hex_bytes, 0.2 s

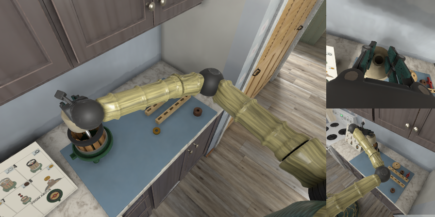R -348 545 455, -59 54 60, 70 -2 71, 33. Base. Camera 923, 0 78 63, 100 0 0

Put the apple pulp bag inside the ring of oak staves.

7517FE8EB8007377FBFFF800800800
